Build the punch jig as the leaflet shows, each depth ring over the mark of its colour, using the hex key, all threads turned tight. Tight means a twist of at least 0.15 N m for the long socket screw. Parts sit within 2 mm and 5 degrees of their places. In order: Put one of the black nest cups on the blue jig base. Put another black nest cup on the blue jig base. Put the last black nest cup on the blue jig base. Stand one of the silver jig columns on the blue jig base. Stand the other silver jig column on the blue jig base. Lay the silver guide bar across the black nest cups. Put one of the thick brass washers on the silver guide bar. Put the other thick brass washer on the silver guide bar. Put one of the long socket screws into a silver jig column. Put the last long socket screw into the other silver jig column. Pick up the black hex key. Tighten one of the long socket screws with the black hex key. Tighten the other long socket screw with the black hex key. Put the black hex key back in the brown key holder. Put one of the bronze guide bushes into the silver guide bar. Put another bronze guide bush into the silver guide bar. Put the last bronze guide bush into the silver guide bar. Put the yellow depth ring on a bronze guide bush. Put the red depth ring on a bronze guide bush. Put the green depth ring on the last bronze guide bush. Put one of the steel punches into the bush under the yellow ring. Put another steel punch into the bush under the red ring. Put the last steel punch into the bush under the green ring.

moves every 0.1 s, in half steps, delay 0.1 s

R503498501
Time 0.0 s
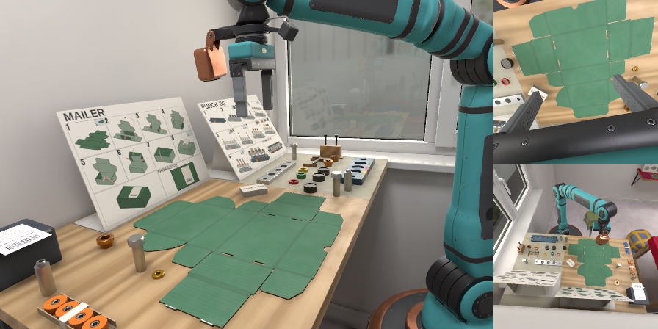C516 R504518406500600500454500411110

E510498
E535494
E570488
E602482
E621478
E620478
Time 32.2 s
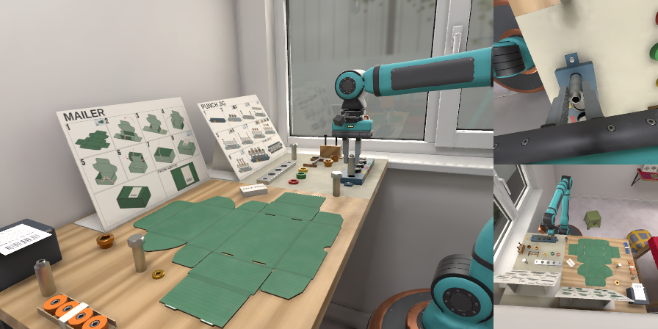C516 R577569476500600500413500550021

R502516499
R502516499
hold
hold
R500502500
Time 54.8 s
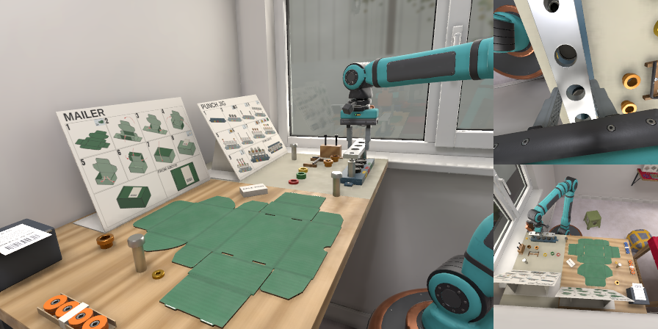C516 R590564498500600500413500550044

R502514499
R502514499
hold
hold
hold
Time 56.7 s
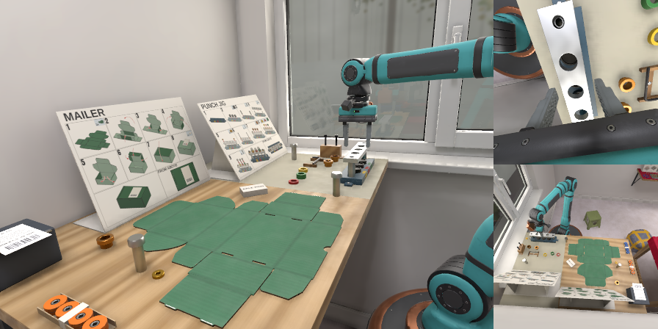C516 R587560494501600501412500547058

R416488393506470499500
R412494389506470499500
R411498388506470499500
R410498386506470500500
R409500385506470498500
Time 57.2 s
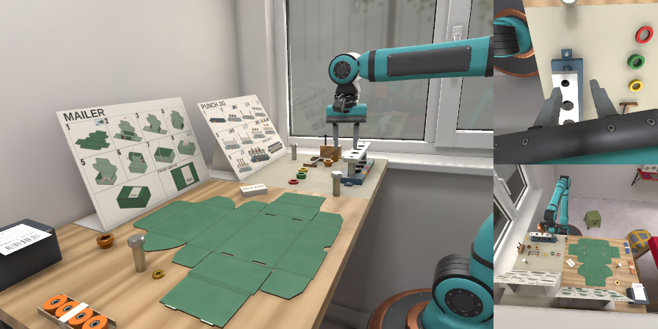C516 R572557477502600506405500532044

R408500383506468500500
R406500379506468500500
R401498376506466501500
R398498371506466501500
R393500366508464499500
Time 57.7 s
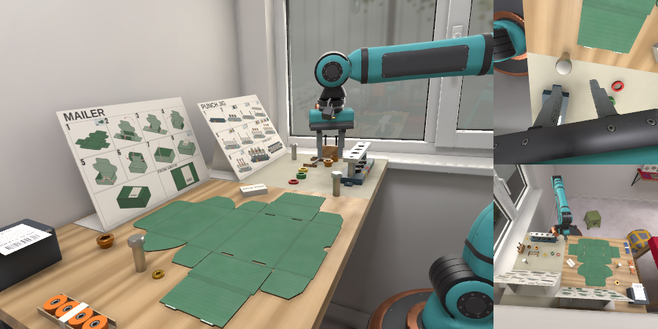C516 R553557453501599513400500510044

R392500364508464501500
R388500363508462502500
R387502364506464502500
R383502366506464502500
R380506369506466503500
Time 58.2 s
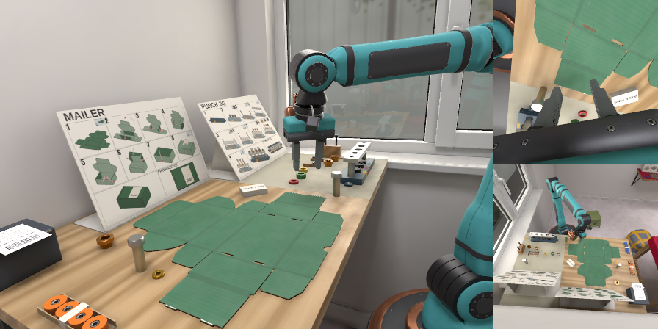C516 R532557429498598519401500486044

R377508373508466503500
R372510377507466504500
R369512382507468504500
R365514386505470504500
R362516393505470504500
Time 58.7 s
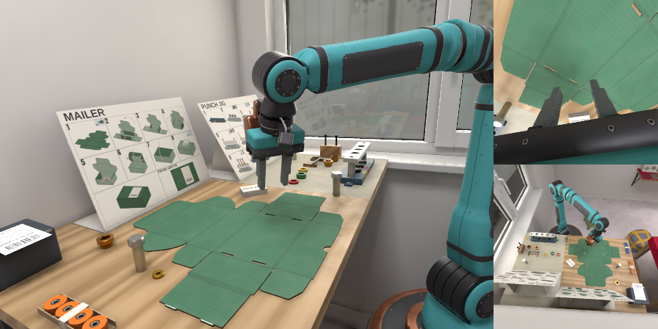C516 R509559405492597523406501465044

R358518397505472504500
R355522402505472504500
R353522405505472504500
R352524407504474505500
R353524407504474505500
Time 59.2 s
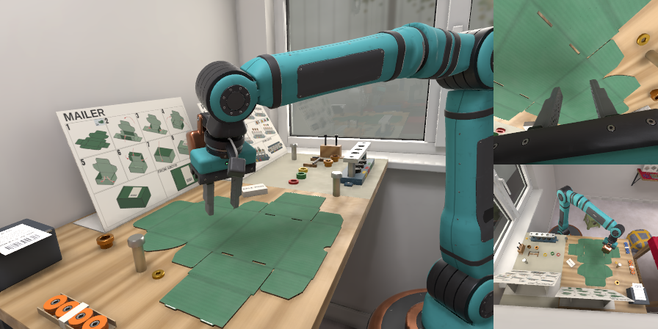C516 R482563386486596524414501449044

R357530412506476506500
R367538419506476506500
R397546437504482505500
R433554459502488504500
R467546481
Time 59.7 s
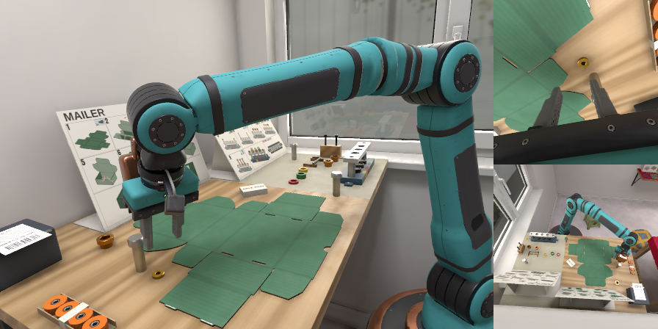C516 R457569371481595525423501437044

hold
R497512497499498502500
hold
hold
R502498501
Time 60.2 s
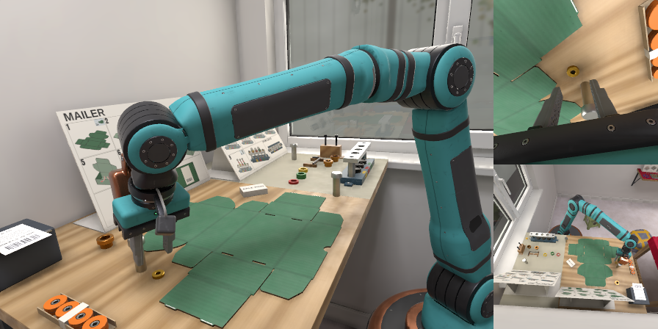C516 R454574369479595525424500435044

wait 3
R503496503
hold
hold
R503496503
hold
hold
R503514503
R503534503
R502548501
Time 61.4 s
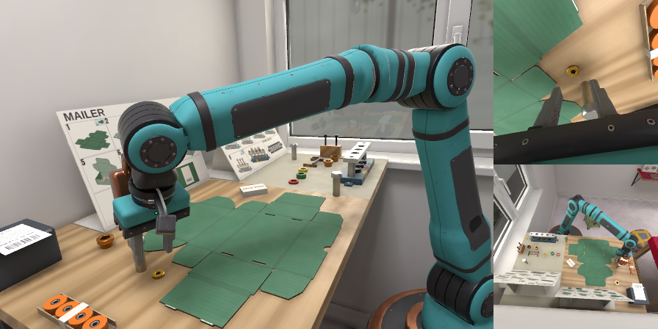C516 R454574370479595525424500435044

R502548501
R503534500
hold
hold
hold
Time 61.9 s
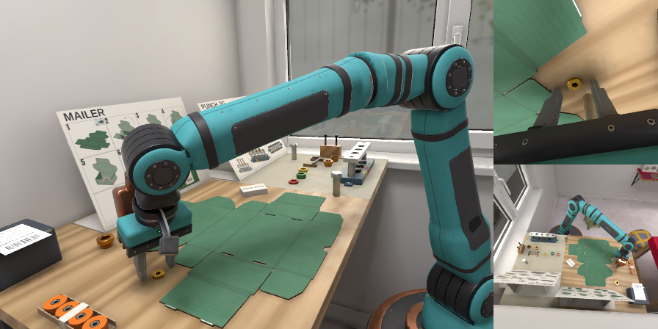C516 R454583370479595525424500435044

R502498501500500500460
R502498501500500500460
R502498501500500500460
hold
hold
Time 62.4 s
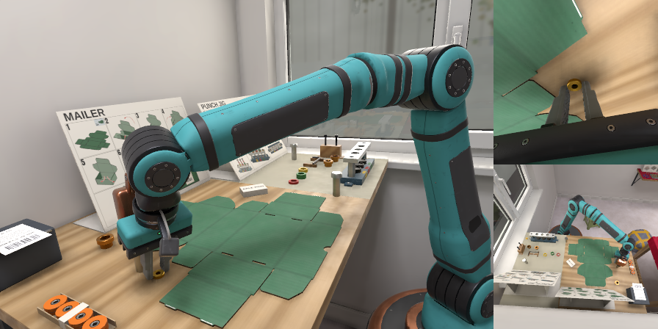C516 R454583370479595525424500435020

hold
R503478500
R506458502
R518432516500504500500
R538416532500510500500
R566414558500518500500
R590416579500526500500
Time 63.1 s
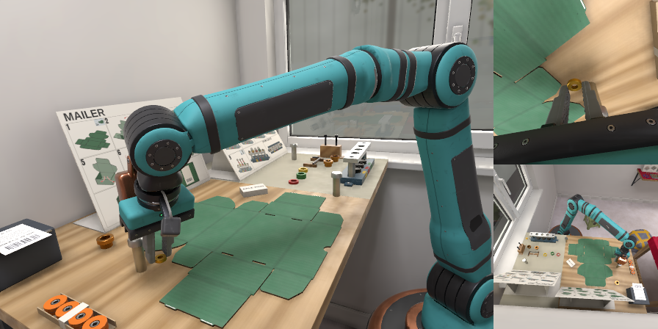C516 R456574372480595525422500437020

R608422595500530500500
R617426601500532500500
R623430604501534498500
R624434607503534499500
R625442608503536499500
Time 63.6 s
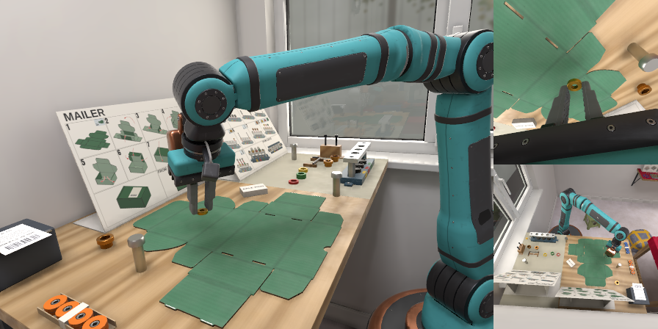C516 R476560389485595528412500453020

R626450610503536499500
R630458612501536498500
R630468613501536498500
R633476614500536500500
R634484613500538500500
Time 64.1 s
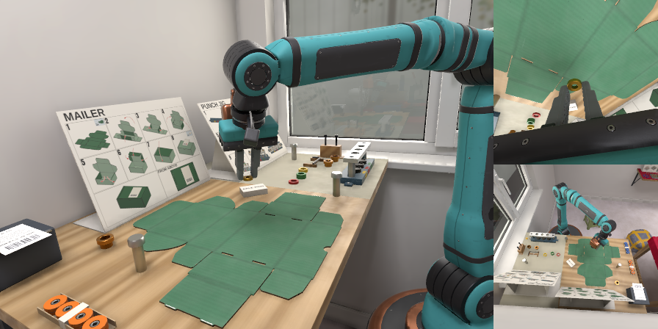C516 R500552410492595531403500475020

R634490614500538500500
R633494614500538498500
R634498613502538498500
R633498613502536498500
R634498613502536500500
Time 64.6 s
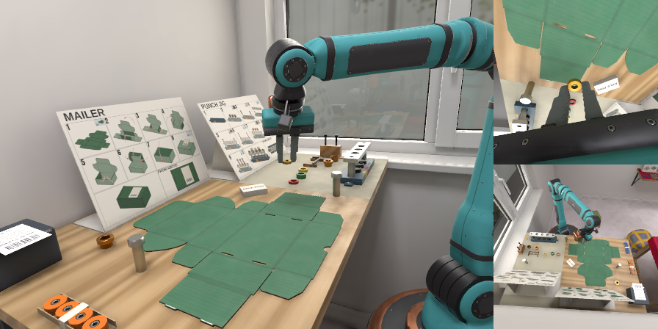C516 R524551431500595532400500499020

R634498612500536500500
R633498612500538500500
R633498613502538498500
R633498611502538498500
R633498611502538498500
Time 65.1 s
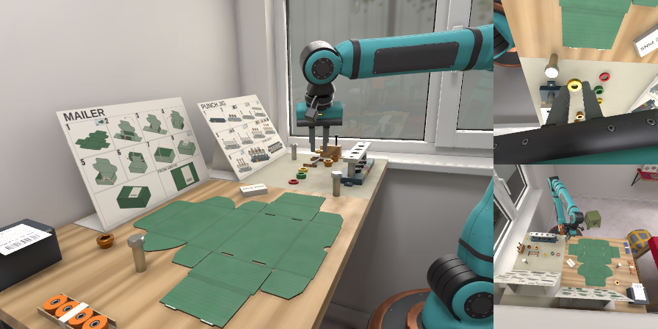C516 R549551453507595531403500523020

R634498610502538499500
R630502608502536499500
R614520595502532499500
R593540576502526499500
R562554551
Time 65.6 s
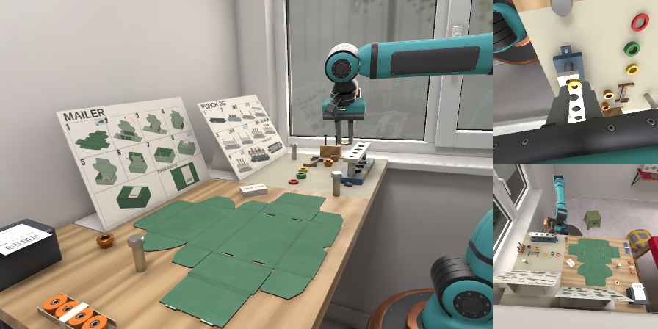C516 R570551471513595528410500543020

R535554529
R517540514502504499500
hold
hold
R500502500
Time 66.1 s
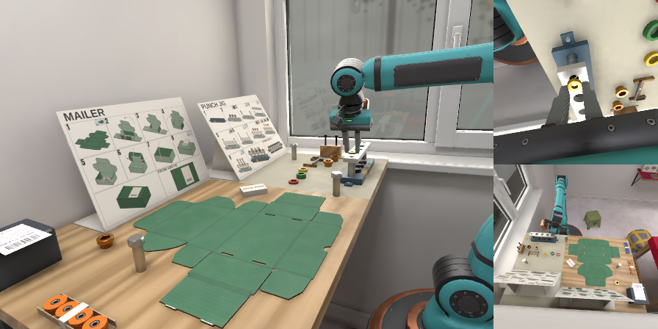C516 R578560477516595528413500549020

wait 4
R501500497
hold
hold
hold
R499504498
R499506498
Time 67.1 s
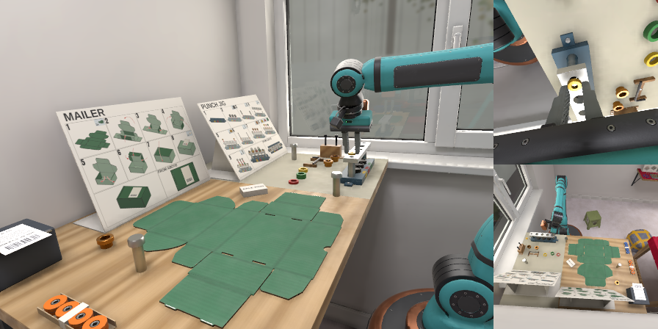C516 R578561477516595528413500550020

R499510498
R502512499
hold
hold
R502502499
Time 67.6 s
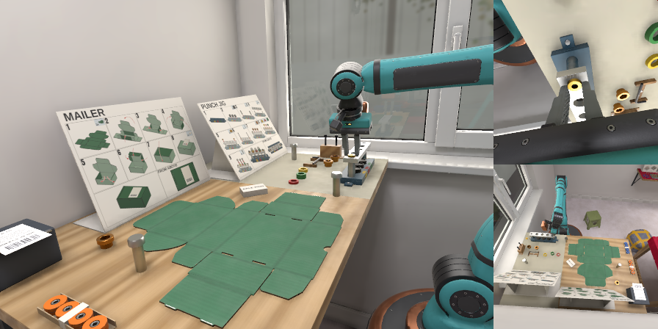C516 R578563477516595528413500549020

hold
hold
R502502499500500500516
hold
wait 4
R505480504500504500500
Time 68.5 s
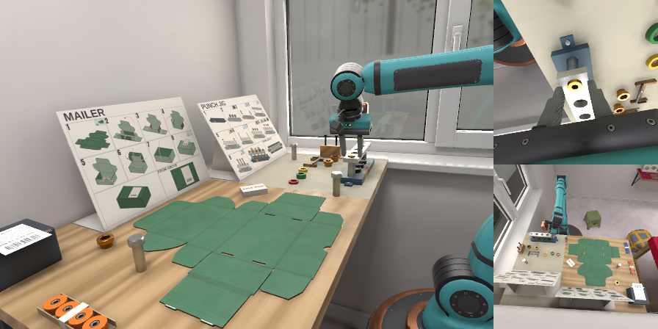C516 R578563477516595528413500549036

R509464511498510501500
R522460534493526504500
R536470558488544507500
R549484578485558510500
R554492589484568512500
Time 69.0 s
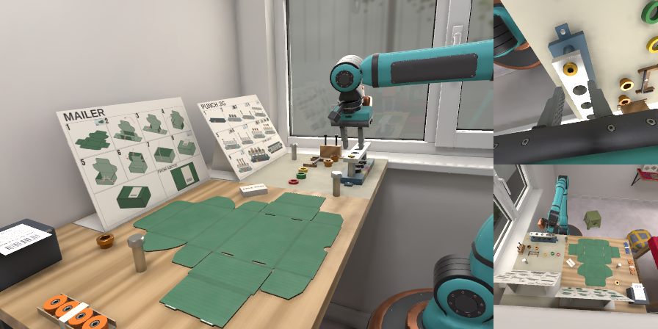C516 R581558482517596522421500561036

R556496594486572514494
R557498599486574517500
R560498604488576518500
R561498609489580519500
R563500614490584522500
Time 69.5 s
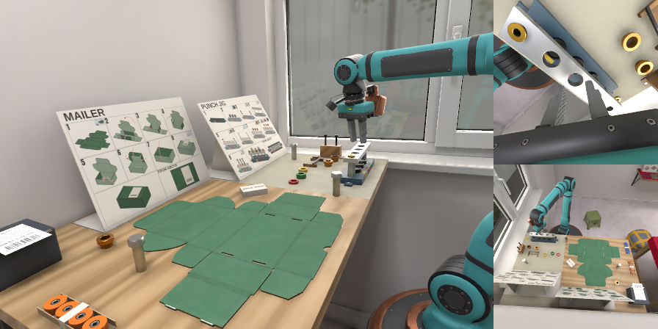C516 R590558498514599506452502588030

R566500623494588524500
R567500628497590526500
R568504632499592526500
R569512634502594528500
R561536618503584524500
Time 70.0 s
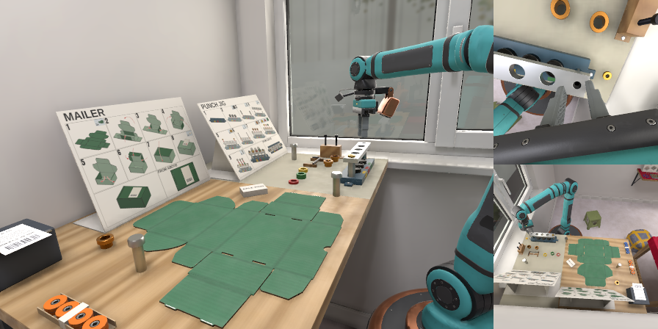C516 R601558521498600497506503600030

R548570593505564517500
R531590560504542511500
R516592530
R510570511
hold
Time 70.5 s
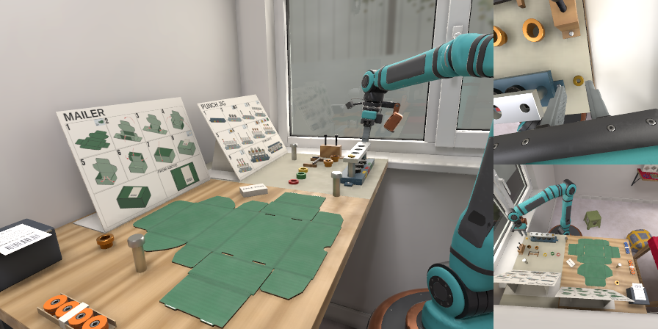C516 R610571538485599501545505589030

R502518499
hold
hold
hold
hold
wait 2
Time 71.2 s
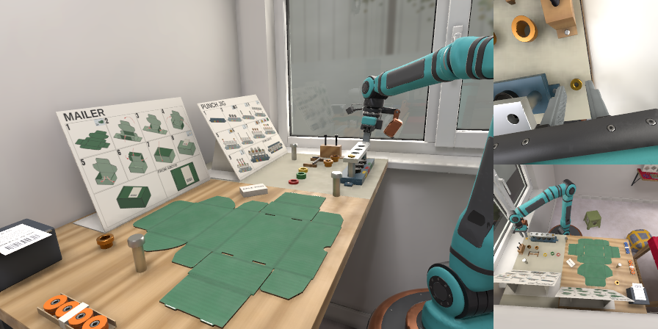C516 R610575539486599502546505589030

hold
R502498495
hold
hold
R501496497
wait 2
R501486497500488496500
R503476496500474491500
R504476495501452484500
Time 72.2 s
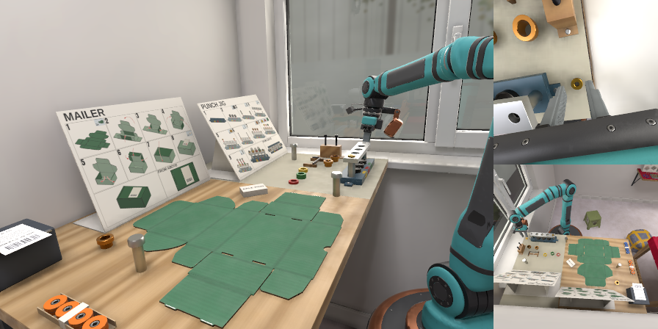C516 R610575538486599502545505589030

R504484494501436478500
R504504494502438478500
R503520495501450483500
R503522495502468489500
hold
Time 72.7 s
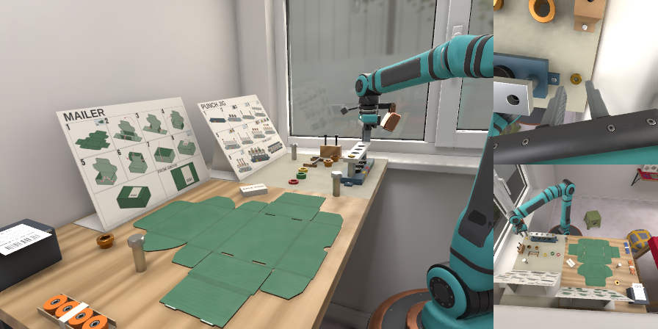C516 R611573538498600500513501599030

R502504498
hold
R500498498500500500500
hold
R502500498
R502516498
R502532500
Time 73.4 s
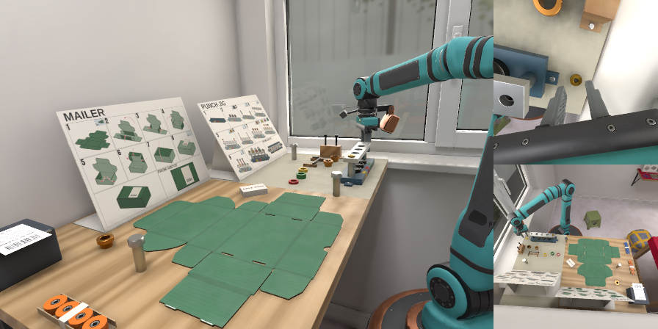C516 R611575537500600500506500600030

R502546500
R502548498
R502536498
hold
hold
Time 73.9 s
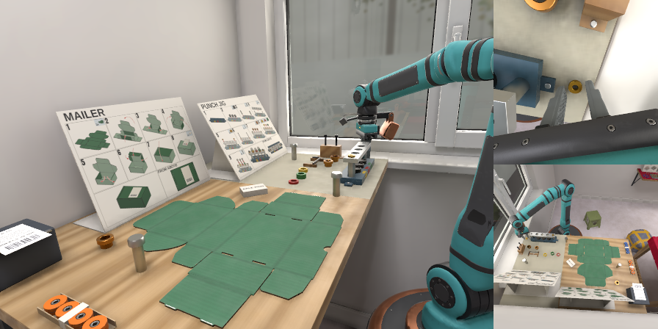C516 R611583538500600500506500600030

hold
R500498498
R500498498500500500470
hold
hold
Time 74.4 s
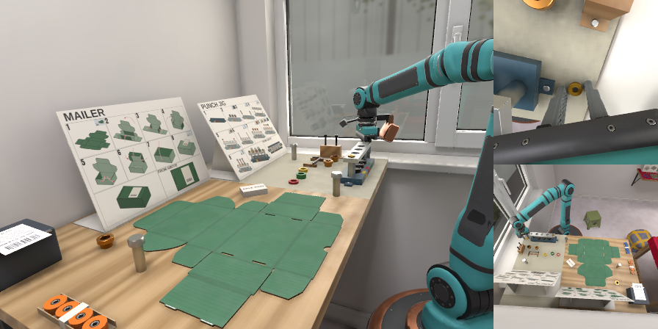C516 R611584538500600500506500600028

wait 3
R502478498
R502456498
R502420498
R502396494
R501376484500492500500
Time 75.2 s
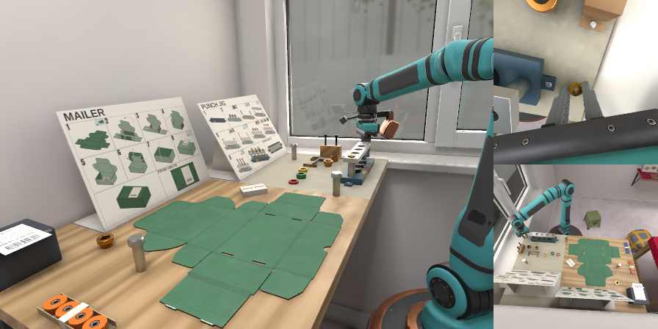C516 R611579538500600500506500600020

R500374466500478500500
R500396434500456500500
R501428406500434500500
R501460392500418500500
R495482399500410500500
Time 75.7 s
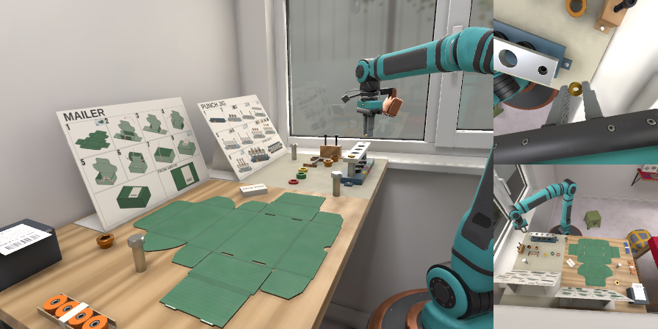C516 R611559530500600500489500599020

R485492429498408500500
R473498463498408499500
R464502496497406501500
R460506514499410502500
R466520518499428502500
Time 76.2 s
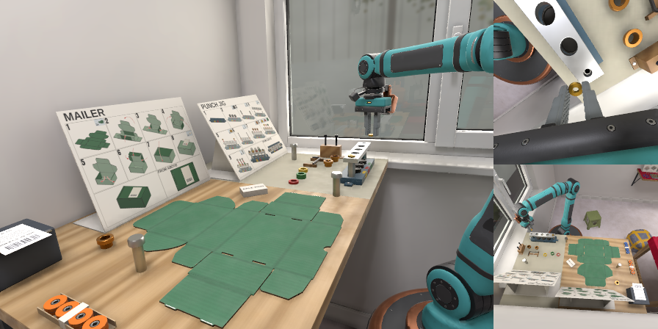C516 R608557518501600500435501576020

R475530514501450501500
R489528508
R495518503
hold
hold
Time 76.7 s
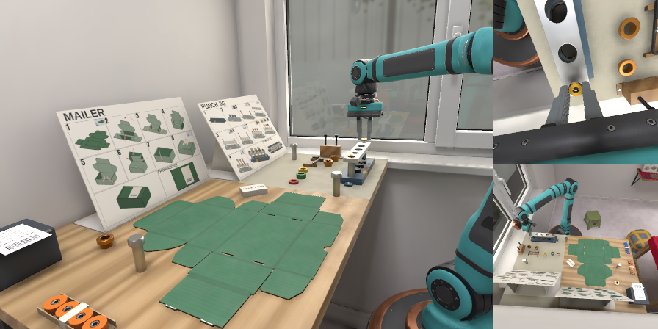C516 R603561521500600500413500550020

hold
hold
R502502499
R503506501
R503510501
R503512501
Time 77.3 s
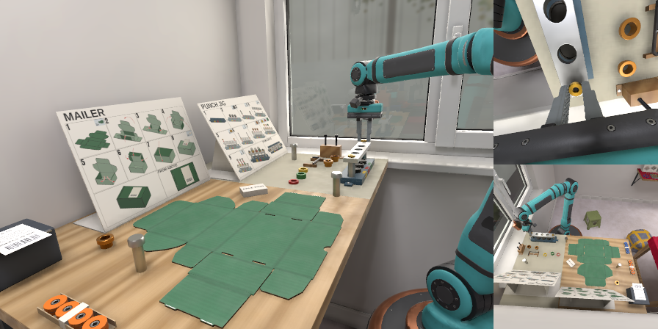C516 R603562521500600500413500550020

hold
hold
hold
R502502499500500500516
hold
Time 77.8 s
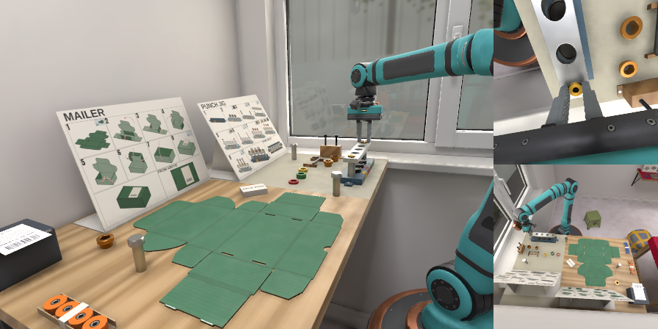C516 R603563521500600500413500550021

hold
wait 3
R500482500500502500500
R497466506500510500500
R486458524500530500500
R475460545500552500500
